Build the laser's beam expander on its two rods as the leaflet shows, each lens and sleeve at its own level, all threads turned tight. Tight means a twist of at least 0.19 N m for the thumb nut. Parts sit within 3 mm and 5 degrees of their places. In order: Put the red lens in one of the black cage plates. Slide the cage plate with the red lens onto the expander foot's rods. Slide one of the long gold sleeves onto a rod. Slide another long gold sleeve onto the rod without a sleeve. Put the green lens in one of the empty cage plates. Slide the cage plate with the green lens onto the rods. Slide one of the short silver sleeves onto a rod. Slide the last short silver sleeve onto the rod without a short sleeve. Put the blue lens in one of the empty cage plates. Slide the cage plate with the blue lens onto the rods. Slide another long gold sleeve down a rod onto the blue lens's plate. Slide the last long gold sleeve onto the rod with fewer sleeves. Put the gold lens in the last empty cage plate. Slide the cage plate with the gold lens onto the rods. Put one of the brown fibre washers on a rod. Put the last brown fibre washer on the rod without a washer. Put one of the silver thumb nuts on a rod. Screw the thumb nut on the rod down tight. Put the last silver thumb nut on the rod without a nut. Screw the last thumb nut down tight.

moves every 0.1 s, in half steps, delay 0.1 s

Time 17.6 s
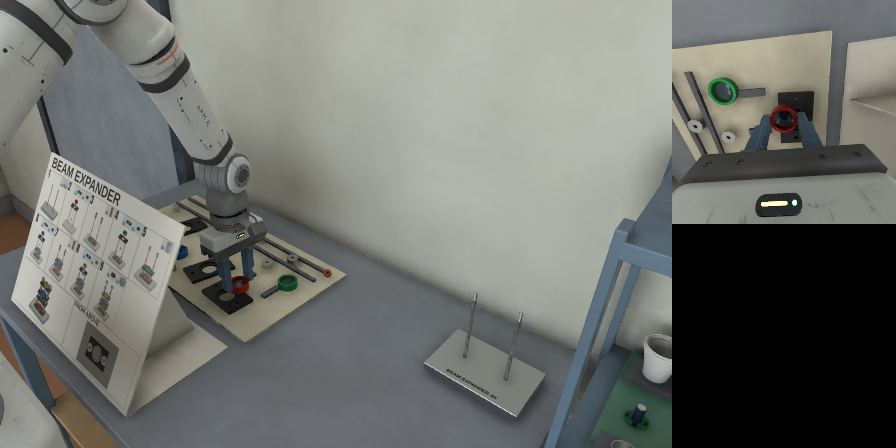C530 R454647448501600500432500426038e428511404

R436492573500522500500
R439494567502520500500
R453504551502514502500
R473516532500508502500
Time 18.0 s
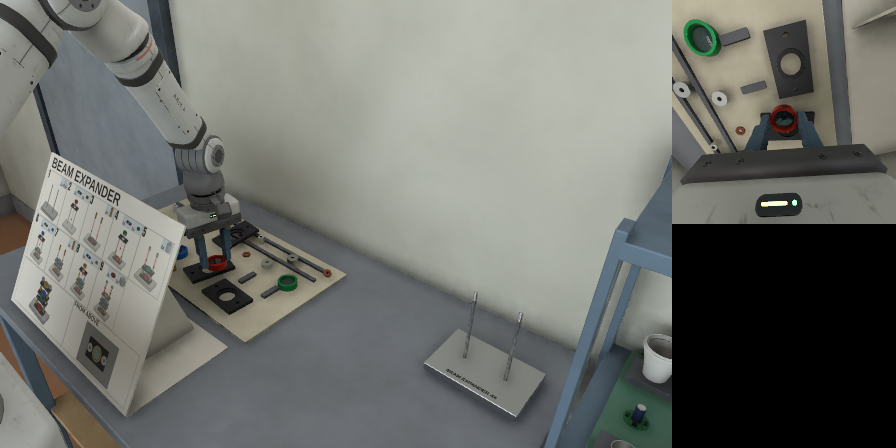C530 R440645464501600499421500438038e419514411

R490514515500504500500
R497504504
hold
hold
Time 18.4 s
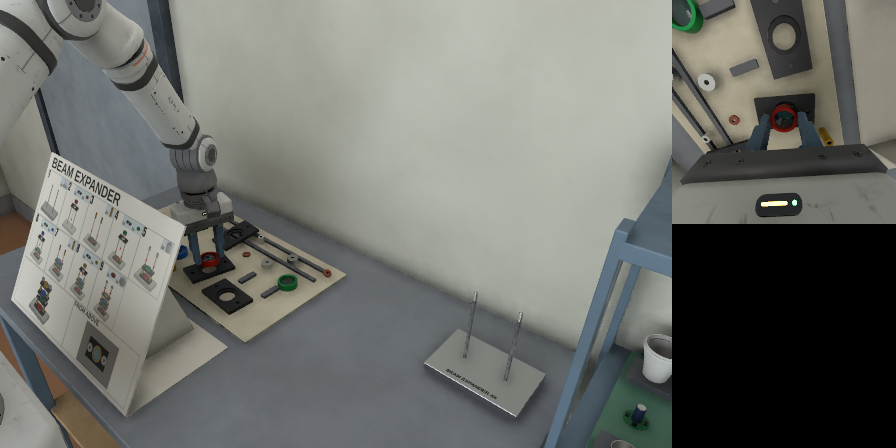C530 R435647470500600500418500443038e417517414

hold
R500500500
hold
hold
R498508500
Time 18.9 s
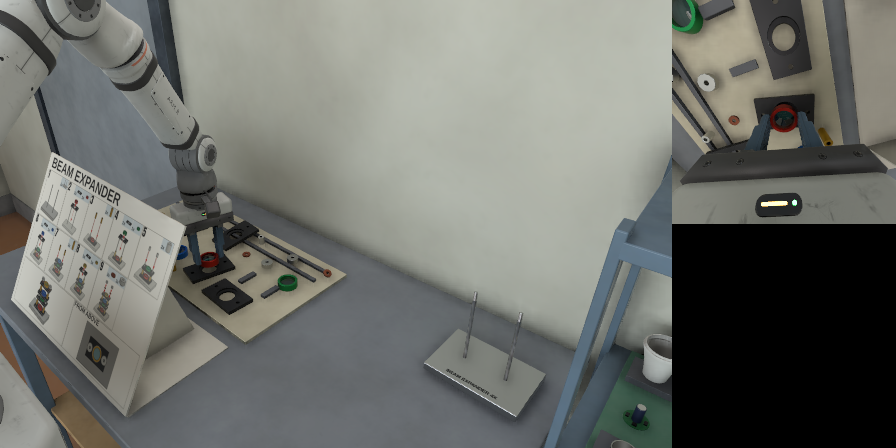C530 R435647470500600500418500443038e417517414

R496518497502500500500
R496520499
R498516500
R500508500
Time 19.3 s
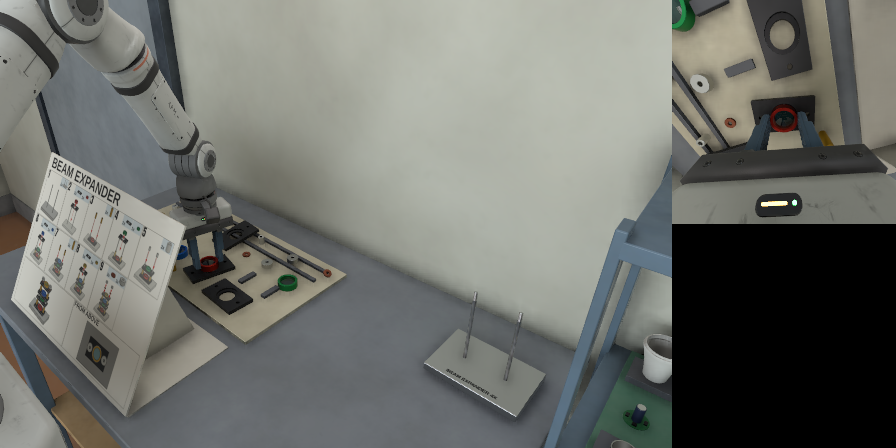C530 R434650470500600501418500443038e417518415

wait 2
R500502500500500500540
R500502500500500500540
R500502500500500500540
R500500500500500500540
